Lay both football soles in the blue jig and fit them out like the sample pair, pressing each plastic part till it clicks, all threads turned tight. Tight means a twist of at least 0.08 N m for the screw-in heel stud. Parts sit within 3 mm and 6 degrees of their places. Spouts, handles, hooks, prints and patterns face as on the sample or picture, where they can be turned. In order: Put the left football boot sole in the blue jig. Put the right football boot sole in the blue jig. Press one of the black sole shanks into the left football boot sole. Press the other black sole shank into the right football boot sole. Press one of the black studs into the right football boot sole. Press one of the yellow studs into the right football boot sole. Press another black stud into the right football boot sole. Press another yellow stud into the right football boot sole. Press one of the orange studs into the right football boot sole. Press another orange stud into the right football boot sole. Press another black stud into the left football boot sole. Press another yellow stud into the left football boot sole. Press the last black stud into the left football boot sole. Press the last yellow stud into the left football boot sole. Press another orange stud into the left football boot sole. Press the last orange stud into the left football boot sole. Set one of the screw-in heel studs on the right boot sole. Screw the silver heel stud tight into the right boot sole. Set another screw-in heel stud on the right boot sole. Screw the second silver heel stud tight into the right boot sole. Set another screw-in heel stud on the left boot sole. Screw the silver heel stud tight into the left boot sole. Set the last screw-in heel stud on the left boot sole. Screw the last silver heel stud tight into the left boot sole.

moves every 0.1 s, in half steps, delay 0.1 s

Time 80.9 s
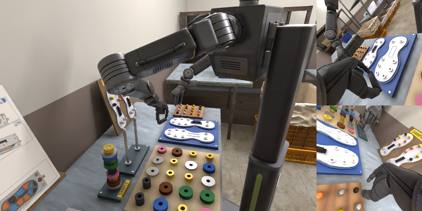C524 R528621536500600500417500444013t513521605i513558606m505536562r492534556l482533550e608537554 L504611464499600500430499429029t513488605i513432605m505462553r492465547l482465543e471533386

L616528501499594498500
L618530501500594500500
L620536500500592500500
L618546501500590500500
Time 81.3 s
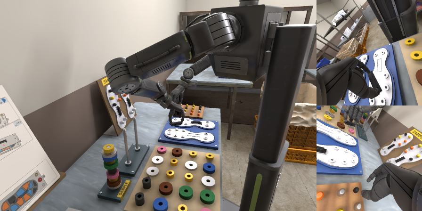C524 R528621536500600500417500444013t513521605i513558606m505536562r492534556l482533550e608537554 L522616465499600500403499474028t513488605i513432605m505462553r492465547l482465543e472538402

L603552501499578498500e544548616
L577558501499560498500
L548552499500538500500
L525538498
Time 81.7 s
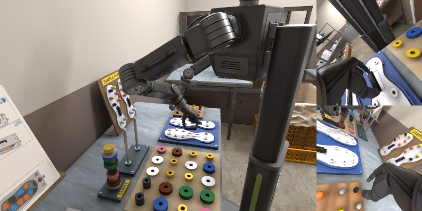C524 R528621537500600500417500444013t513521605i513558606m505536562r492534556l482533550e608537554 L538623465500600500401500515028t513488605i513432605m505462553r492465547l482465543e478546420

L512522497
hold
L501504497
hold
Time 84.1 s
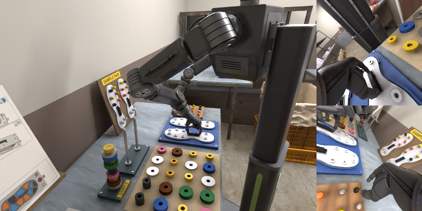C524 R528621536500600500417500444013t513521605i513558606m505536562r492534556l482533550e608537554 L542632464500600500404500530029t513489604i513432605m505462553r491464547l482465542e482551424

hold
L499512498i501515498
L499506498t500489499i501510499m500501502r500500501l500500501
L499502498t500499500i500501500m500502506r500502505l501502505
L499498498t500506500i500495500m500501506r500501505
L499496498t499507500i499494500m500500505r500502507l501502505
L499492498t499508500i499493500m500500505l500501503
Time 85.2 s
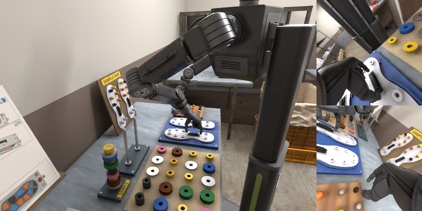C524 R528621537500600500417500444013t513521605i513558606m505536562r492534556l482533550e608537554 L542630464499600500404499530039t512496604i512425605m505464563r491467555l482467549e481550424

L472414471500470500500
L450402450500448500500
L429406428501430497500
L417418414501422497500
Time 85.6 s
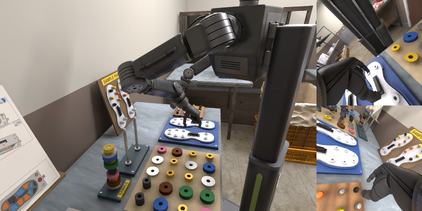C524 R528621537500600500417500444013t513521605i513558606m505536562r492534556l482533550e608537554 L538618461499600500401499517038t513495604i512426605m505464563r491467555l482467550e475542415

L411430406499418498500
L411440406499416498500
L410444409500414500500
L410446410500414500500
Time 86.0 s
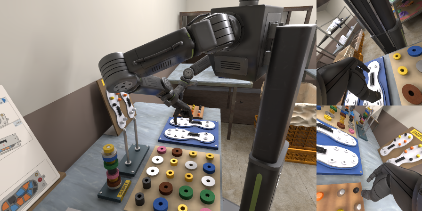C524 R528621536500600500417500444013t513521605i513558606m505536562r492534556l482533550e608537554 L524606447500600500404500473038t513495604i512426605m505464563r491467555l482467550e471531384

L410446410498414501500
L410446410498414501500
L410446409500414500500
L406446406500414500500
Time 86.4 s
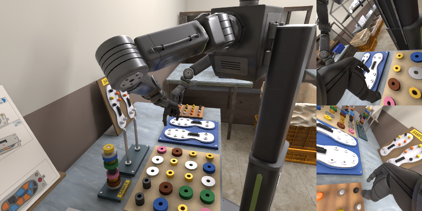C524 R528621536500600500417500444013t513521605i513558606m505536562r492534556l482533550e608537554 L512598435500600500422500437038t513495604i512427605m505464563r491467555l482467550e482518355

L405444402500416500500e628432394
L403444403500420500500e628448413
L412448410500434500500
L428456425500450500500
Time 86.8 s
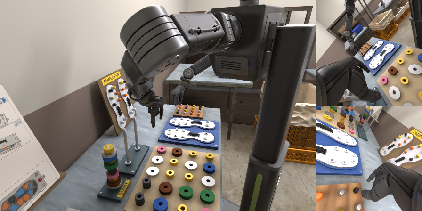C524 R528621536500600500417500444013t513521605i513558606m505536562r492534556l482533550e608537554 L495589419500600501464501407038t513495604i512427605m505464563r491467555l482467550e502507337

L451470449500470500500
hold
L491494489498494501500
hold
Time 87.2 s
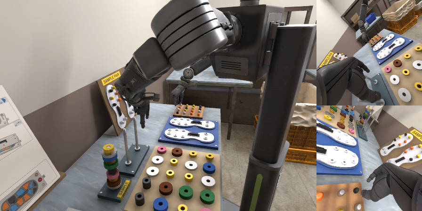C524 R528621536500600500417500444013t513521605i513558606m505536562r492534556l482533550e608537554 L485583409501600501485501401038t513495604i512427605m505464563r491467555l482467550e513504331

hold
hold
Re507512495
Re517530488
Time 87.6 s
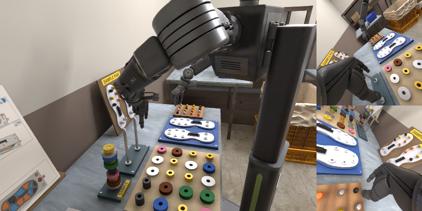C524 R528621536500600500417500444013t513521605i513558606m505536562r492534556l482533550e608537554 L485583409500600500486500401038t513495604i512427605m505464563r491467555l482467550e513503331

Re526546480
Re529558472
Re529564466
Re526566460
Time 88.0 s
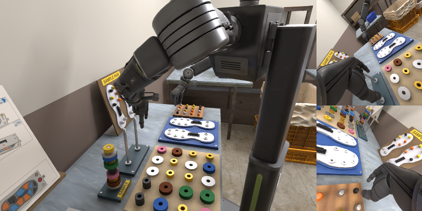C524 R528621536500600500417500444013t513521605i513558606m505536562r492534556l482533550e611543551 L485583409500600500486500401038t513495604i512427605m505464563r491467555l482467550e513503331

Re525568456
R503500501500500500500e520568452
R503500501e515570445
Re511570441
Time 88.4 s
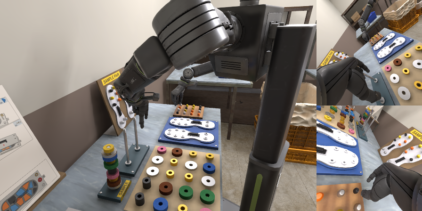C524 R528621536500600499417500444013t513521605i513558606m505536562r492534556l482533550e615554545 L485583409500600500486500401038t513495604i512427605m505464563r491467555l482467550e513503331

Re504570435
Re500556445
hold
hold
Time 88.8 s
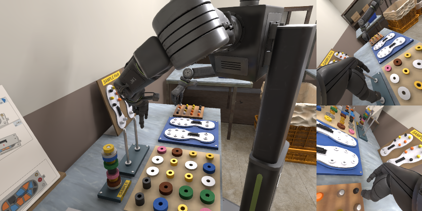C524 R528621536500600499418500443013t513521605i513558606m505536562r492534556l482533550e616565535 L485583409500600500486500401038t513495604i512427605m505464563r491467555l482467550e513503331

hold
hold
hold
R503518501
R503536501
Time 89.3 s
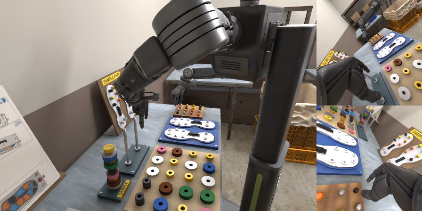C524 R528621536500600499417500444013t513521605i513558606m505536562r492534556l482533550e616566533 L485583409500600500486500401038t513495604i512427605m505464563r491467555l482467550e513503331

R503550501
R502552499501500502500
R502542499
R503528501
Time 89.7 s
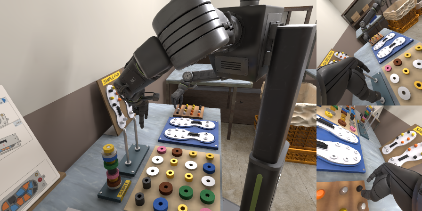C524 R528627536500600499417500444013t513521605i513558606m505536562r492534556l482533550e615568532 L485583409500600500486500401038t513495604i512427605m505464563r491467555l482467550e513503331

R503514501
R502506499
hold
hold
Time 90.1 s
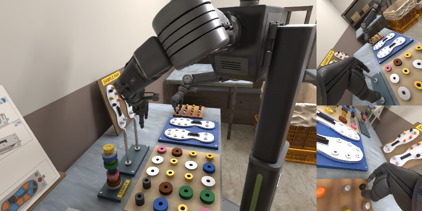C524 R528631536500600500417500444013t513521605i513558606m505536562r492534556l482533550e614569530 L485583409500600500486500401038t513495604i512427605m505464563r491467555l482467550e513503331

hold
R499508498
R498518496502500499500t500502500i500498500
R498522496
R499522498t500504500i500496500
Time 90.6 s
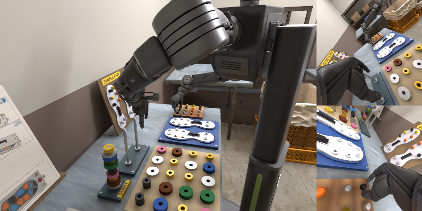C524 R528633536500600500417500444013t513522605i513557606m505536562r492534556l482533550e613569530 L485583409500600500486500401038t513495604i512427605m505464563r491467555l482467550e513503331

R502518499t500503499i500497499
Rt500507498i500492498m500500499r500500499l500500499
Rt500502500i500498500m500501500r499500500
Rt500504499i500495499r500500499
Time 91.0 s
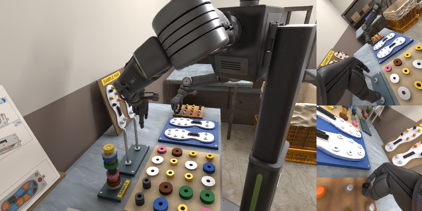C524 R527636536500600500417500444007t513526604i513553605m505536562r492534555l482533550e612570529 L485583409500600500486500401038t513495604i512427605m505464563r491467555l482467550e513503331

R503504501t501509497i502490497m500500498r500500498l501500498
R503502501t501513496i502487496
R503498501m500500497r500500497l501500498
R504488498m500500497l501500498
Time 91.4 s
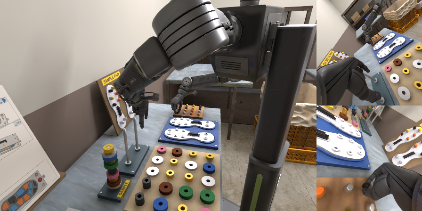C524 R527636536500600500417500444005t513527604i513552605m505537561r492534554l482533548e612570529 L485583409500600500486500401038t513495604i512427605m505464563r491467555l482467550e513503331

R501468493r500500498
R498446481m500500497r500500498l500500498
R489434446
R479436407m500500497r500500498l500500498
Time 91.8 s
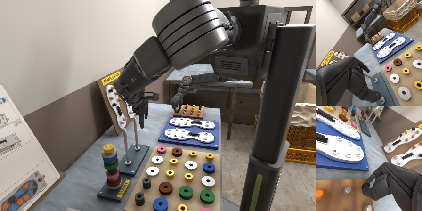C524 R527632535500600501417500444005t513527604i513551605m505537557r492534551l483533546e613569530 L485583409500600500486500401038t513495604i512427605m505464563r491467555l482467550e513503331

R469452369
R463470346
R463484335m500500498r500501498l500501499
R461490331
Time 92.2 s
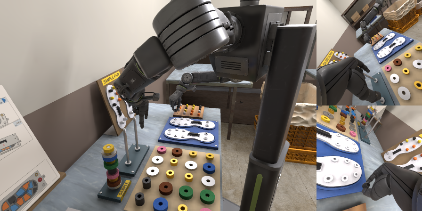C524 R523624517501600501417501444005t513527604i513551605m506537555r492533549l482533544e613571527 L485583409500600500486500401038t513495604i512427605m505464563r491467555l482467550e513503331

R460494330
R461496331e452542412
R463500341
R467508360m500501499r499501499l500501499
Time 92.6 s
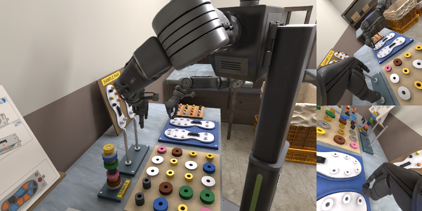C524 R516623490501600501417501444005t513527604i513551605m506537553r492534548l482534544e607578516 L485583409500600500486500401038t513495604i512427605m505464563r491467555l482467550e513503331

R474520391
R484532424
R492532458
R498524481
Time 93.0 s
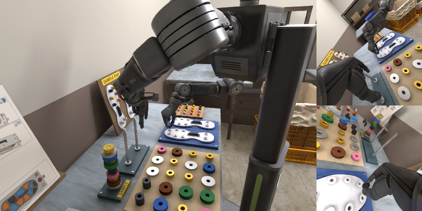C524 R511626471501600501417501444005t513527604i513551605m506538552r491535547l482535543e601582504 L485583408500600500486500401038t513495604i512427605m505464563r491467555l482467550e513503331

R502514495
hold
hold
hold
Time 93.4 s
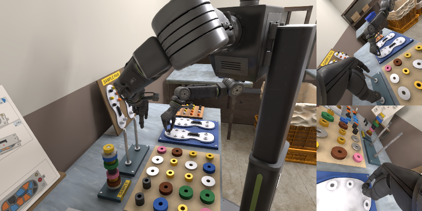C524 R510629469500600501417501444005t513527604i513551605m506538552r491535547l482535543e600582502 L485583409500600500486500401038t513495604i512427605m505464563r491467555l482467550e513503331

hold
R503502501498502501500t502519493i503482492m500500501r500501500
R501506502t503526489i505475488
R501510502t503526488i505475487
R501512502t504528487i506473486
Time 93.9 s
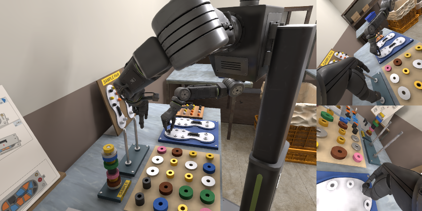C524 R510629469500600500417500444005t513527604i513551605m506538553r491536547l482535543e600583502 L485583409500600500486500401038t513495604i512427605m505464563r491467555l482467550e513503331

R502512499i505474487
R502512499t504528486i506472485
R502516499t504530485i506471484
R502518499
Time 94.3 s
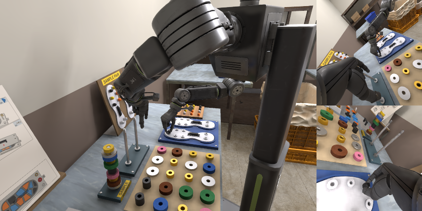C524 R510631469500600500417500444004t513528604i513550605m506538553r491536547l482535543e600583502 L485583409500600500486500401038t513495604i512427605m505464563r491467555l482467550e513503331

R503522501
R503526501
R503532501
R503534501
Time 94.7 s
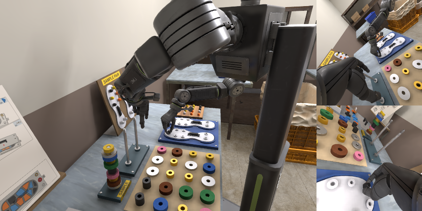C524 R510632469499600500417499444004t512527604i513550604m506538553r491536547l482535543e600583501 L485583408500600500486500401038t513495604i512427605m505464563r491467555l482467550e513503331

hold
hold
hold
hold
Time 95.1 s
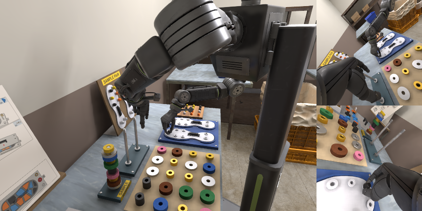C524 R510633468499600500417499444005t511526604i514548603m506538553r491536547l482535543e600583501 L485583408500600500486500401038t513495604i512427605m505464563r491467555l482467550e513503331

R505518502t503518494i503486494
R505508502t501500500i500500501
R505504502t500499500i499501500
R504500500t500498500i499501500
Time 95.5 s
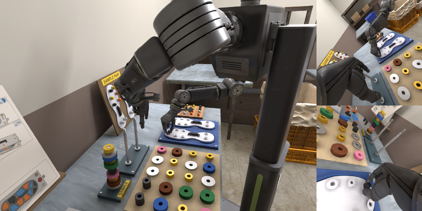C524 R510633469500600500417500444007t511525604i515550604m506538553r491536547l482535543e600583501 L485583408500600500486500401038t513495604i512427605m505464563r491467555l482467550e513503331

R503494503t501498500i500501499
R503488503t501498500i500502500
R503480501
R503472503t500498500
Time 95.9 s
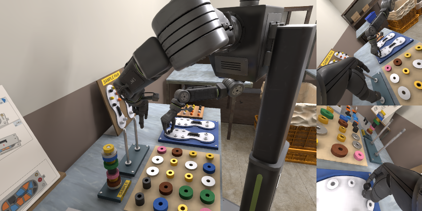C524 R510632469500600500417500444011t511522604i514552604m506538553r491536547l482535543e600583502 L485583409500600500486500401038t513495604i512427605m505464563r491467555l482467550e513503331

R508464514t500499500i499502500m500499504r500498502l501498502
R516458532t501499501i499503501m500498506r500498505l500498505
R531460565i499504501m500499506r500499504l500499503
R546468600m500500504l500500502
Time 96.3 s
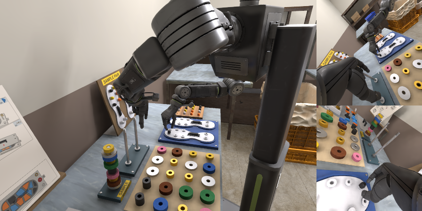C524 R511627472500600500417500444013t512521604i513555605m506536558r491534550l482533546e601582504 L484583408500600500486500401038t513495604i512427605m505464563r491467555l482467550e513503331

R556480628m500500504r500500502l501500501
R563488643m500500502
R566494650m500500502l500500501
R567496652r500500502l500500501
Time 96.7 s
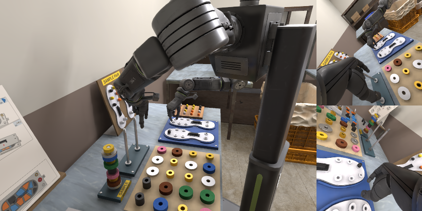C524 R520623491500600500417500444014t512520605i513557605m506536561r492534553l482533547e610578515 L485583409500600500486500401038t513495604i512427605m505464563r491467555l482467550e513503331

R568496654l500500501e565452568
R568496654r500500502l500500501e559450559
R568498654l500500501e554452553
R567500652r500500501l500500501e544454546
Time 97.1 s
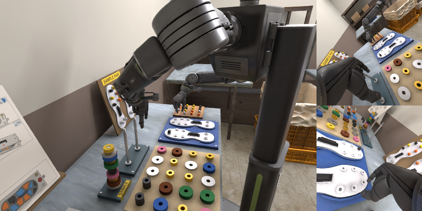C524 R529623513500600500417500444014t512520605i513557605m506536562r492534554l482533548e620571527 L485583409500600500486500401038t513495604i512427605m505464563r491467555l482467550e513503331

R563512638l501500501
R555524620
R540538587
R527544556
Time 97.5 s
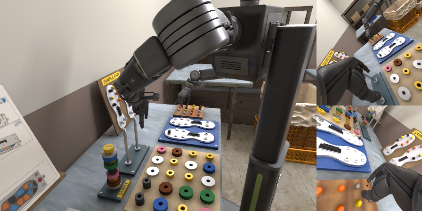C524 R540625537500600499417499444014t512520605i513557605m506536562r492534555l482533550e626565533 L485583409500600500486500401038t513495604i512427605m505464563r491467555l482467550e513503331

R514540527
R507528510
R503516503
hold
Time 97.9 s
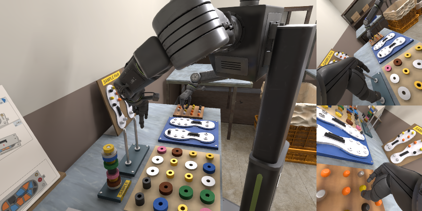C524 R542631543500600499417499444014t512520605i513557605m506536562r492534555l482533550e625565533 L485583409500600500486500401038t513495604i512427605m505464563r491467555l482467550e513503331

hold
hold
hold
R500508500500498500500
R496518502t500503499i500498500
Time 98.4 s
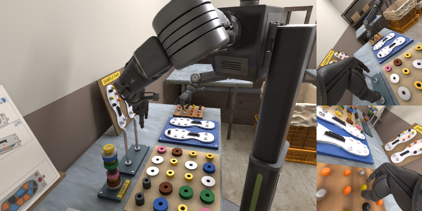C524 R542632543500600500417500444014t512520605i513557605m506536562r492534555l482533550e625565533 L485583409500600500486500401038t513495604i512427605m505464563r491467555l482467550e513503331

R496522502t501506499i501497500
R498522501t500503500i500499500
R502516499t500504500i500496500
R502512499t500503500
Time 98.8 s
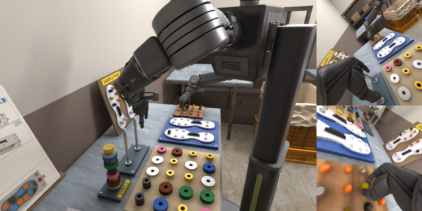C524 R541635543500600500417500444009t513524604i513555605m506536562r492534555l482533550e623566532 L485583409500600500486500401038t513495604i512427605m505464563r491467555l482467550e513503331

Rt500503500i500496500
Rt500504499i500496499
Rt501509497i501492497m500500498r500500498l500500499
R503504501t501514496i502488496m500500497l500500498
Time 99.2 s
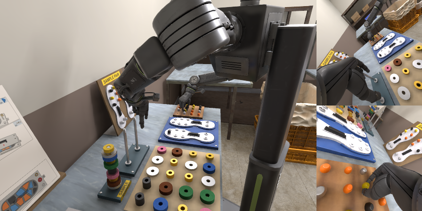C524 R541636543500600500417500444007t512525605i513553605m506536562r492534555l482533550e622567532 L485583408500600500486500401038t513495604i512427605m505464563r491467555l482467550e513503331

R502498499r500500497
R501490497m500500497l501500498
R500468491r500500498l501501498
R496446480t501508498i501493498m500500497r500500498
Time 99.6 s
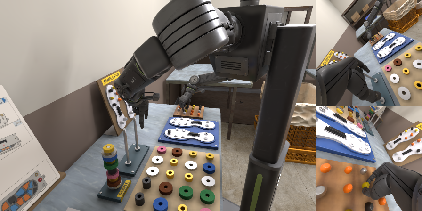C524 R541635543500600500417500444004t512527604i513552605m506537559r492534552l482533547e623567532 L485583409500600500486500401038t513495604i512427605m505464563r491467555l482467550e513503331

R487434445t501505499i501496499r500500498l500500498
R477434407m500500497r500500498l500500498
R466452373
R460470349t501506498i501494498m500501498r500501499l500501499
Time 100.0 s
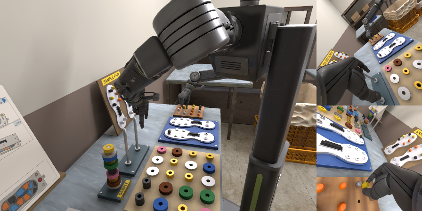C524 R538625534500600500417500444005t513527604i513552605m506537555r492534550l482533545e626565533 L485583409500600500486500401038t513495604i512427605m505464563r491467555l482467550e513503331

R457486338t501508498i501493498r500501499
R455492332t501509497i501492497r500501498l500501499
R454492330t501510497i501490497m500500499
R454494330t500506498i500495498
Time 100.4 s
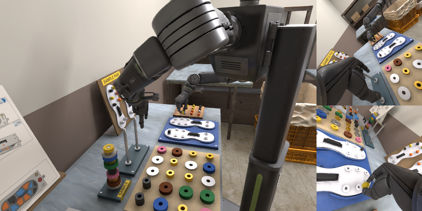C524 R531623508501600500417501444005t513527604i513552605m506538554r492535548l482535544e623570527 L485583409500600500486500401038t513495604i512427605m505464563r491467555l482467550e513503331

R455494332t500504499i500496499r500501500
R455496334m500500501l500500501
R458500344r500500501
R463508361t501505499
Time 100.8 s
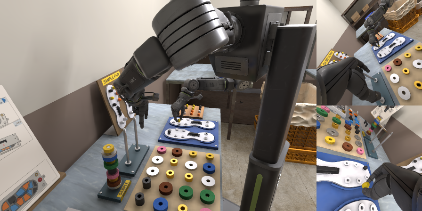C524 R524623485501600500417500444006t513527604i513553605m506537554r492536548l482535544e615579515 L485583409500600500486500401038t513495604i512427605m505464563r491467555l482467550e513503331

R473520394t501506499i501494499
R483532427t501507498i501493498
R492532458t501508498i502491498r499501499l500500499
R497526479t500507498i501493498m499500499
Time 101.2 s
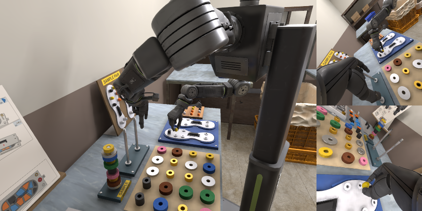C524 R519626466501600500417500444005t513527604i513553605m506537554r492535549l482535544e608583503 L485583408500600500486500401038t513495604i512427605m505464563r491467555l482467550e513503331

Rt500504499i500495499m499500500
Rl501500501
Rm500500501r500499501
R503500501
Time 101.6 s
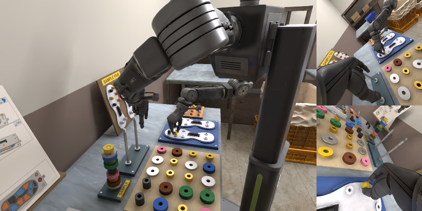C524 R518629463500600500417500444005t513527604i513553605m505537554r491536548l482535544e607584501 L485583409500600500486500401038t513495604i512427605m505464563r491467555l482467550e513503331

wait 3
R502500504
R501500506
R501500506503500501500
hold
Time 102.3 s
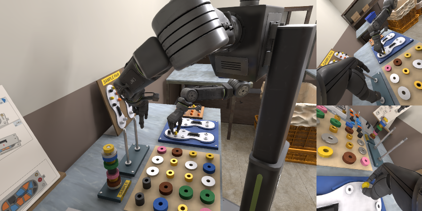C524 R518629463500600500417500444005t513527604i513553605m505537555r491535549l482535545e607584501 L485583409500600500486500401038t513495604i512427605m505464563r491467555l482467550e513503331

hold
R503498501500500500500
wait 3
R502500499t500507498i501492497
R502502499498500501500i501491497m500500499r500501499l500500499
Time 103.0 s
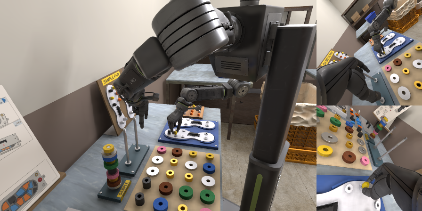C524 R518629464500600501417500444005t513527604i513553605m505537555r491535549l482535545e607583501 L485583409500600500486500401038t513495604i512427605m505464563r491467555l482467550e513503331

R502506499t501509497i502490497
R502510499t501511497i502489497r500501498
R502512499t501512496i502488496m500501499l500500499
R502512499t501514496i502486496
